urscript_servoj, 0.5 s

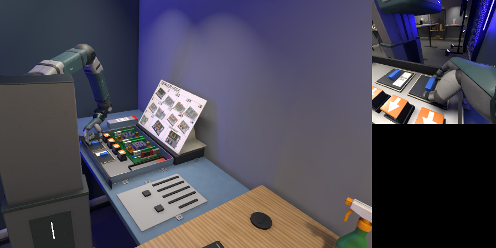R joints 38 70 86 78 -123, 287 -225 877, -68 -11 -72, -17 99 1, 25, tips 15 19 124, 14 74 125, 7 45 64. Torso joints 766. Base. Camera -967 -58 1548, 80 -45 -40, -46 -88 9
servoj([0.6668, 1.2287, 1.5074, 1.3689, -2.1430])
rq_move(189)
set_thumb([0.015, 0.019, 0.124])
set_index([0.014, 0.074, 0.125])
set_middle([0.007, 0.045, 0.064])
set_torso([0.766])
set_base([0.000, 0.000, 0.0000])

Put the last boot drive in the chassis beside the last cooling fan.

servoj([0.6666, 1.1478, 1.5627, 1.3947, -2.1430])
rq_move(188)
set_index([0.015, 0.075, 0.125])
set_middle([0.007, 0.044, 0.073])
set_base([0.000, 0.000, -0.0002])
